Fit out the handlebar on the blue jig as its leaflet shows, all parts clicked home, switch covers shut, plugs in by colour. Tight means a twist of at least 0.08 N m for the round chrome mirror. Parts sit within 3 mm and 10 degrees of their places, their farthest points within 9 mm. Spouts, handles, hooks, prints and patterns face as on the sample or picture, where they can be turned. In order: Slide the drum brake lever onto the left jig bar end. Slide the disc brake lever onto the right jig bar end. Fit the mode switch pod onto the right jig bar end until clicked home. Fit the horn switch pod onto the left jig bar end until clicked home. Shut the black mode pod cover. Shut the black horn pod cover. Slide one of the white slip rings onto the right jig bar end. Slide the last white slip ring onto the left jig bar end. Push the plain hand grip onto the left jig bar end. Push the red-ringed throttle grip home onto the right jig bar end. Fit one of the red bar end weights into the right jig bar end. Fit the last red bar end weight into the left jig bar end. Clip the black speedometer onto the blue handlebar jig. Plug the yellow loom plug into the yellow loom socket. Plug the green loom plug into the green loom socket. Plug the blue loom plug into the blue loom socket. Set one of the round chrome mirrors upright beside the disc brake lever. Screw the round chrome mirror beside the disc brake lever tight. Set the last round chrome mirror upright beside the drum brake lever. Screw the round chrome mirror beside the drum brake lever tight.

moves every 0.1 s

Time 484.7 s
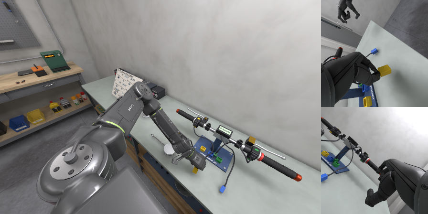C539 R596637253531577556538436567032t512509591i513569591m505536562r492534555l482532550e596584149 L551659310521595523422502563000t513468603i514452604m505462553r492464547l482465543e477567345 E543540

hold
hold
hold
Lm500501501
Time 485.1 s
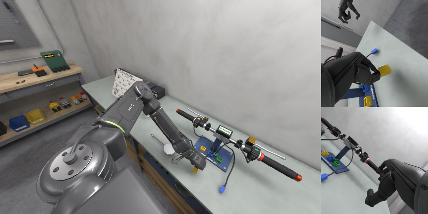C539 R596637253531577556538436567032t512509591i513569591m505536562r492534555l482532550e596584149 L550658310520595523422502563000t513468603i514452604m505462554r492464548l482466544e477566345 E543540

hold
L503499505503500498500
L508499513507500495500
L513498522511501491500
